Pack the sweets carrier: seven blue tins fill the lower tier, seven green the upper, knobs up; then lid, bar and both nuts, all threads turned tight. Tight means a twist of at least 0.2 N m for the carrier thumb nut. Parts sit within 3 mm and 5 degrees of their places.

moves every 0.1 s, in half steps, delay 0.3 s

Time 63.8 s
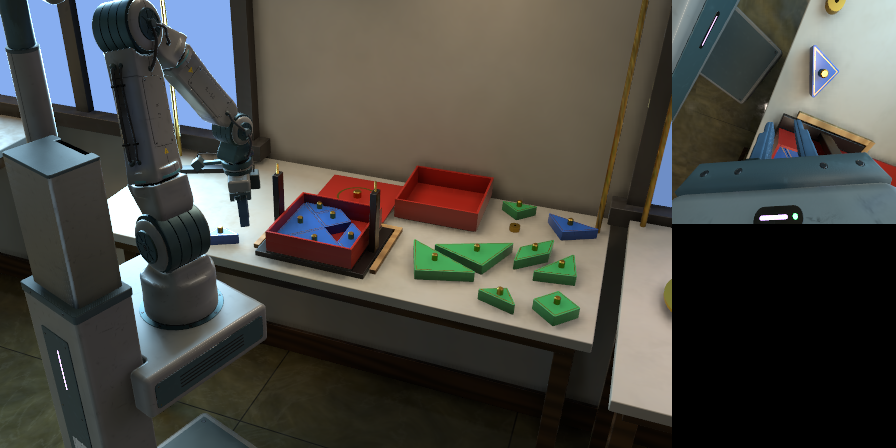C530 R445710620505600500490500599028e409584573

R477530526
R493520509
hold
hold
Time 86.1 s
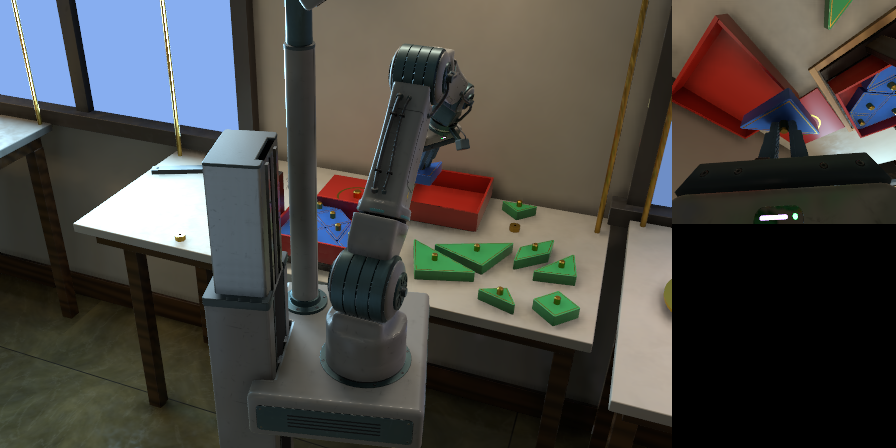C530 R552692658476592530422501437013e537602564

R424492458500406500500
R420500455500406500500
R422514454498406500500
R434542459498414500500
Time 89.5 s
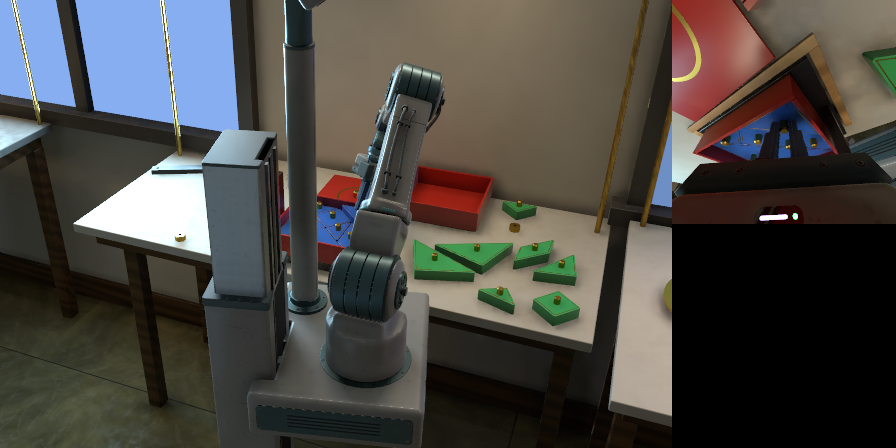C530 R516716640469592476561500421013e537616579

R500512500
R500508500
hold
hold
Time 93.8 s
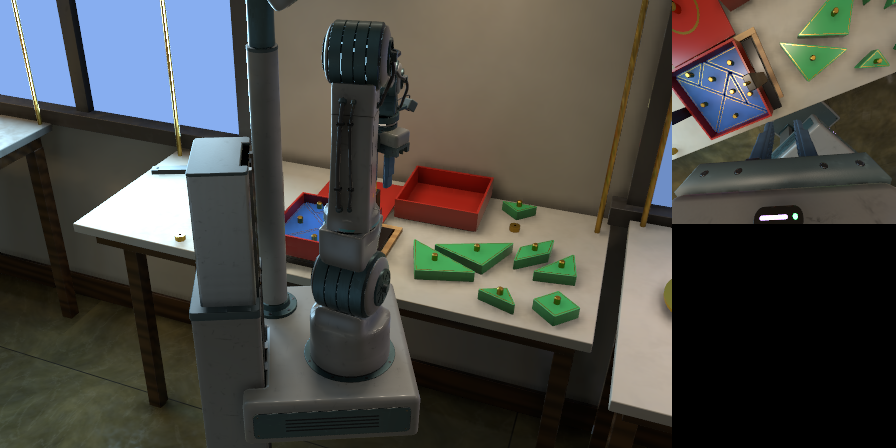C530 R521675600500600500578500437028e507580520

B481498583
B481498582
B481498579
B482498576
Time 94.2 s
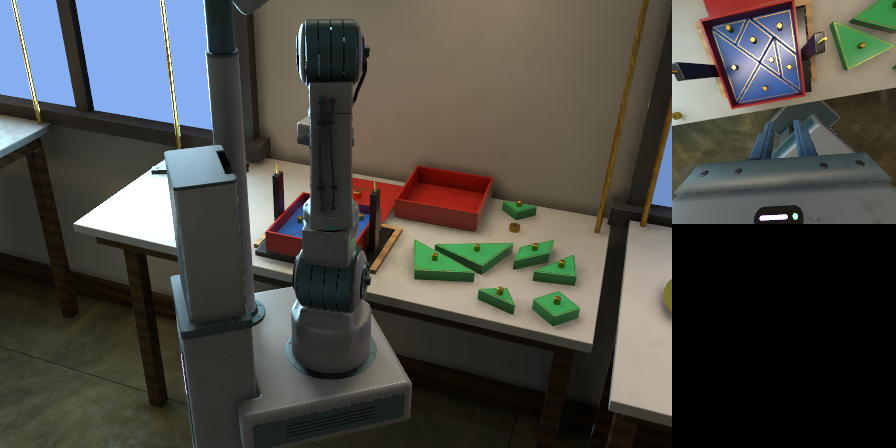C530 R492675603500600500590500457028e496580522

B483498572
B484499568
B485499562
R502500500 B487499555
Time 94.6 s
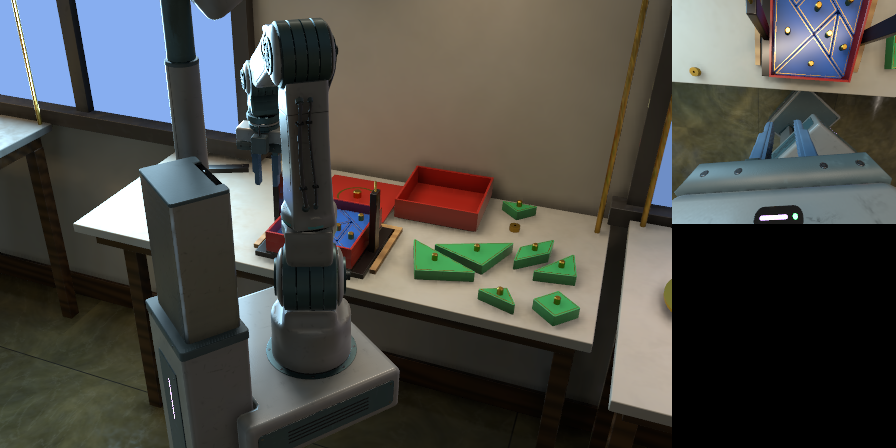C530 R461675598500600500598500480028e485580522

B489499548
B491499539
B493499530
R502500500 B495499520
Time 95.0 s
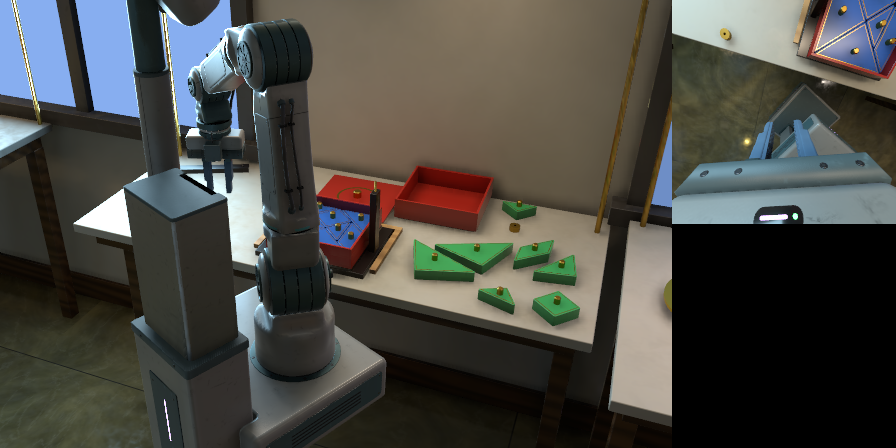C530 R438675590500600500600500499028e476580519

B497499511
hold
hold
hold
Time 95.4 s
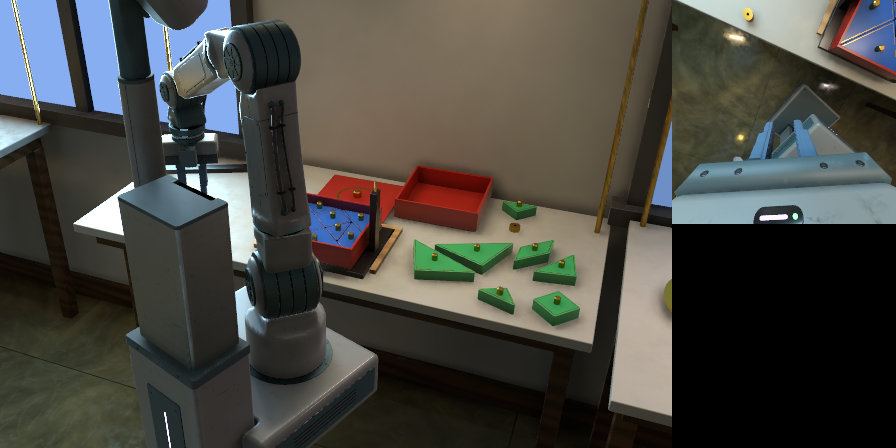C530 R428675584500600500600500508028e472580517

R504484502500500500503 B500500500
R511470511500502500500
R534478538500510500500
R559496569500520500500
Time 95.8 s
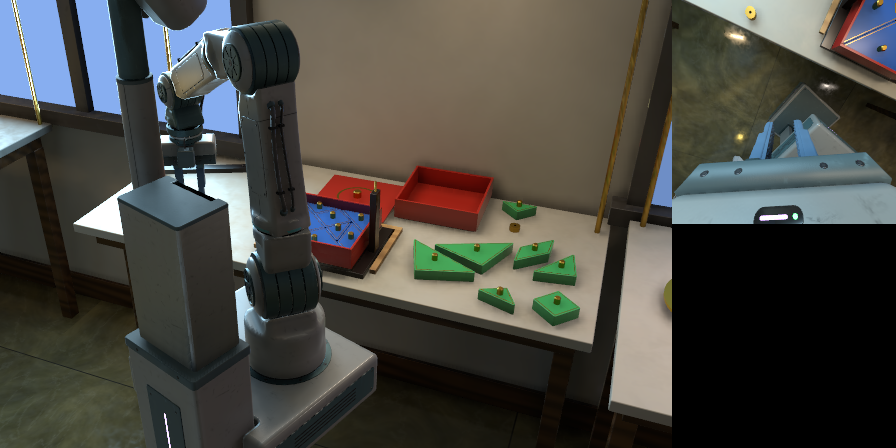C530 R427675584500600500600500509028e472580517

R579514591500530500500
R590526598500538500500
R594532596500544500500
R599534593500548500500
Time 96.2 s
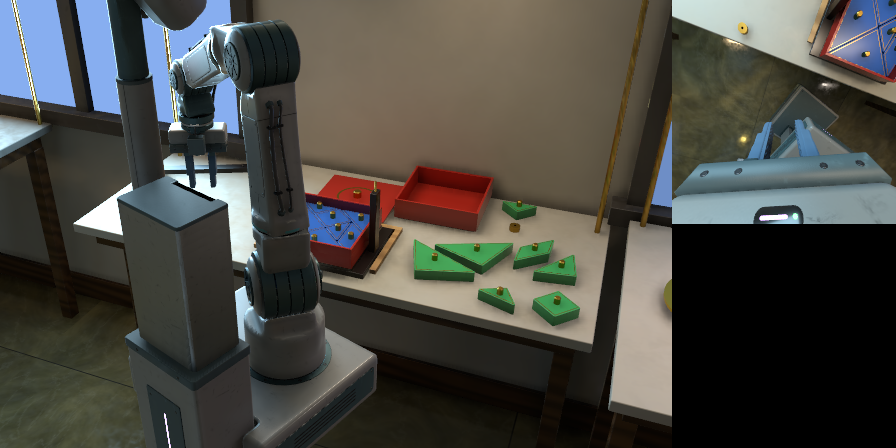C530 R434671592500600500600500501031e473580519

R606534584500552498500
R611534576502556498500
R615534569502560500500
R618534563502562500500e516524562
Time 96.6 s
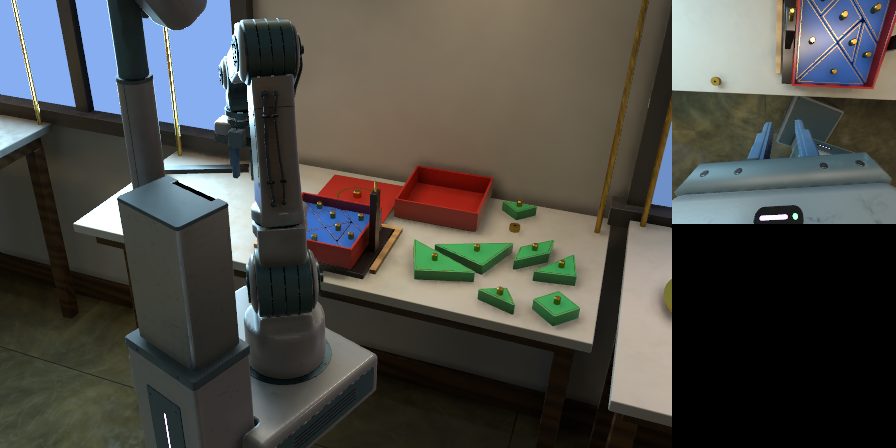C530 R455677612500600500595500470031e473583534

R622536559500562498500
R623536553500562498500
R626536547502564500500
R626534544502562500500
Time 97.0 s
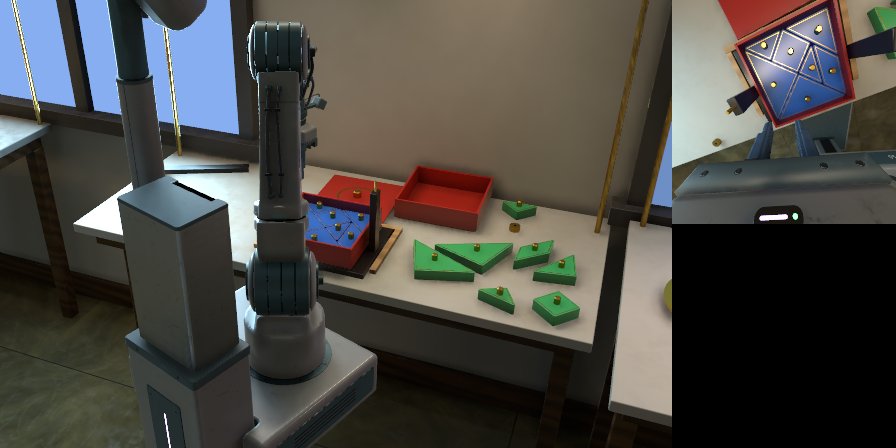C530 R480685627500600500573500432031e477588548

R626534542500560498500
R628534542500558498500e540552563
R629534540502554500500e544558561
R629534538502552500500
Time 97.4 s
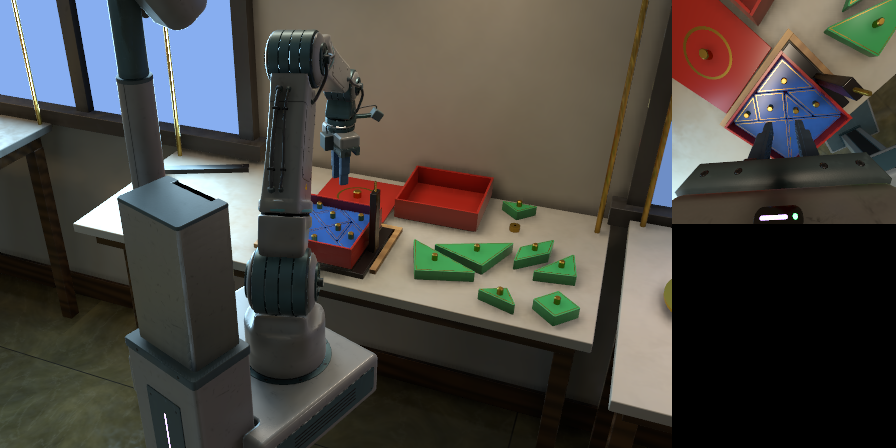C530 R507693637500600500534500406031e484595561

R629536538500548498500
R627538538500542498500
R615538534502534500500
R600538529502526500500
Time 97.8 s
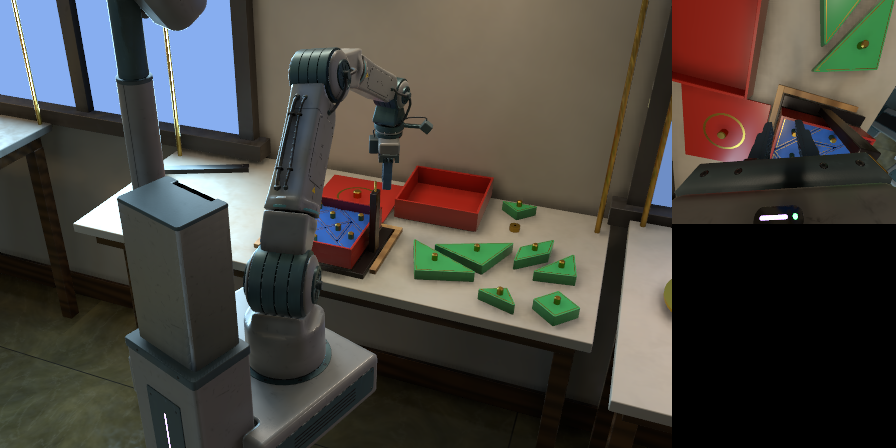C530 R535700645500600500492500400031e495608575

R564538519502516498500
R529534511
R508516503
R500504500500500500500
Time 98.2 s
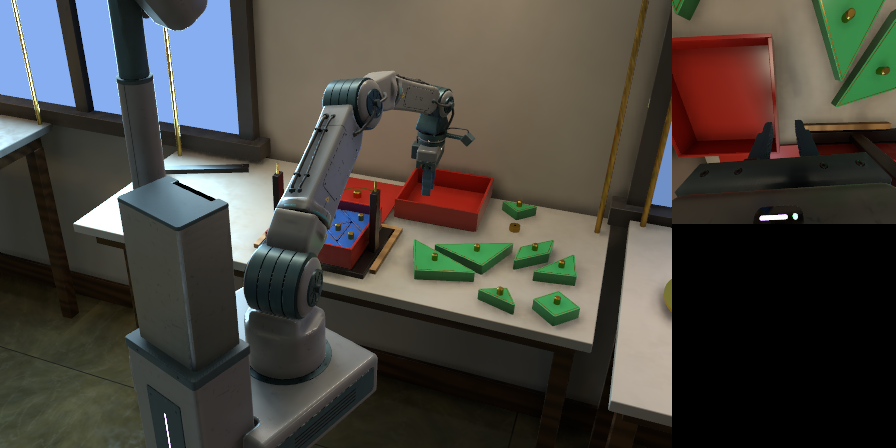C530 R561708652500600500466500406031e510626584

R498500500
hold
hold
R500500500
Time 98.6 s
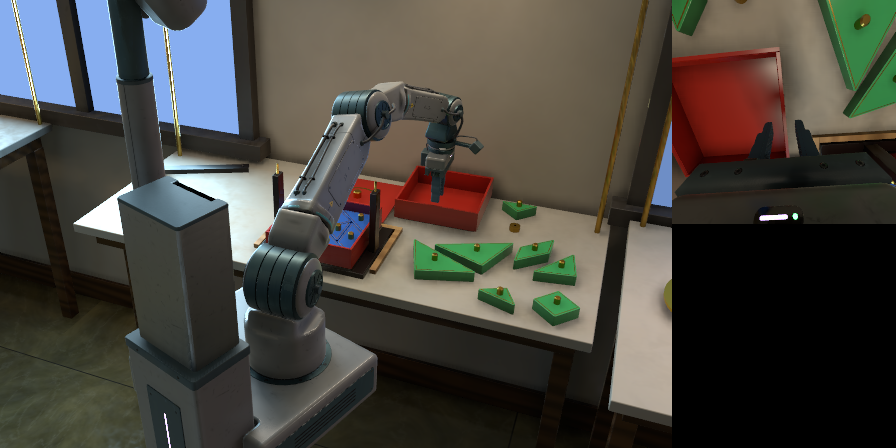C530 R565713653501600500463500407031e513631586

R500506500
R500518500
R500532500
R500542500
R500542500
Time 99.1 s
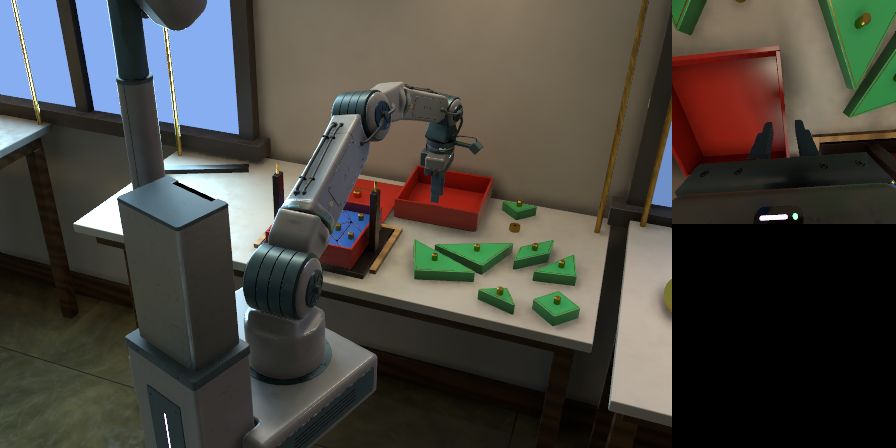C530 R564713654501600500463500407031e513631586

R500538500
R500528500
R500516500
R500508500
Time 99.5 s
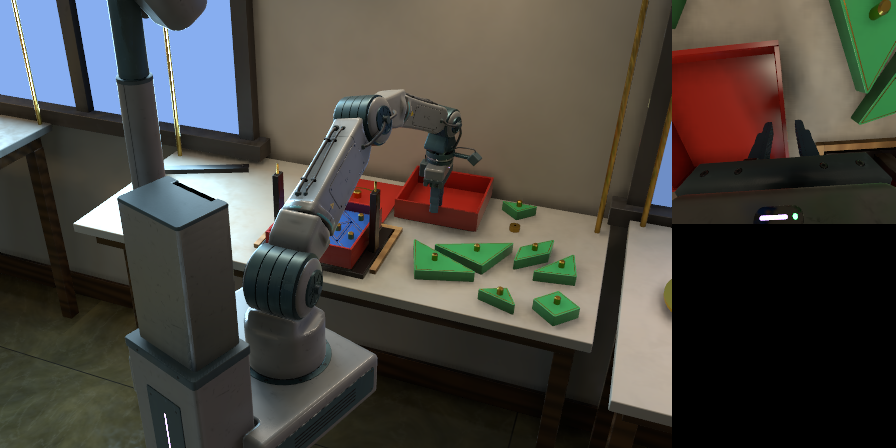C530 R564721654501600500463500407031e514634587

hold
hold
hold
R500500500500500500469
